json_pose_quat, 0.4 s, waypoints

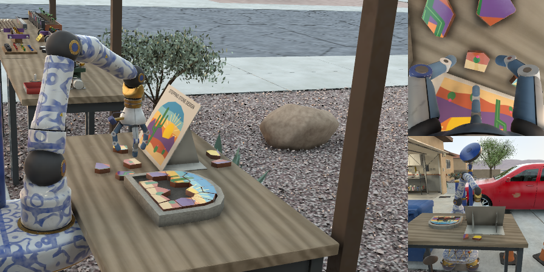R 392 257 65, 0 -1 -100, 11 99 -1, 82, tips 0 -49 147, 42 24 147, -42 24 147. Base. Camera -183 -1535 709, 41 86 -30, 91 -41 6
{"arm": {"position": [0.392, 0.257, 0.065], "rotation": [0.001, -0.055, -0.998, 0.005], "gripper": 0.082, "thumb": [0.000, -0.049, 0.147], "index": [0.042, 0.024, 0.147], "middle": [-0.042, 0.024, 0.147]}, "base": [0.000, 0.000, 0.000]}

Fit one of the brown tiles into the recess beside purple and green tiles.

{"arm": {"position": [0.393, 0.257, 0.061], "rotation": [0.001, -0.055, -0.998, 0.004], "gripper": 0.080, "thumb": [0.000, -0.047, 0.147], "index": [0.040, 0.023, 0.147], "middle": [-0.040, 0.023, 0.147]}}
